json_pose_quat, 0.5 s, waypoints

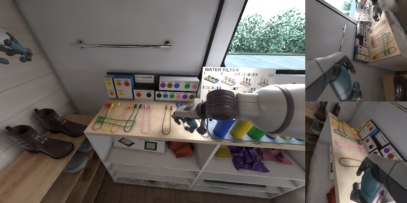R 629 -165 31, 13 -16 -98, 76 65 0, 14, tips 24 34 133, 26 82 135, 8 54 93. L 694 554 346, 44 25 -86, -51 86 -1, 16, tips 24 -33 133, 26 -84 135, 9 -54 93. Base. Head 0 35. Camera 263 -1 455, 81 0 -58, 0 -100 0
{"right": {"position": [0.629, -0.165, 0.031], "rotation": [0.093, 0.413, 0.905, -0.044], "gripper": 0.014, "thumb": [0.024, 0.034, 0.133], "index": [0.026, 0.082, 0.135], "middle": [0.008, 0.054, 0.093]}, "left": {"position": [0.694, 0.554, 0.346], "rotation": [0.254, -0.255, 0.931, 0.066], "gripper": 0.016, "thumb": [0.024, -0.033, 0.133], "index": [0.026, -0.084, 0.135], "middle": [0.009, -0.054, 0.093]}, "base": [0.000, 0.000, 0.000], "head": [-0.002, 0.619]}

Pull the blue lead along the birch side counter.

{"right": {"position": [0.621, -0.211, 0.028], "rotation": [0.092, 0.477, 0.873, -0.054], "gripper": 0.013, "thumb": [0.024, 0.034, 0.134], "middle": [0.009, 0.054, 0.093]}, "left": {"rotation": [0.249, -0.259, 0.931, 0.065], "index": [0.026, -0.083, 0.135], "middle": [0.009, -0.054, 0.092]}}
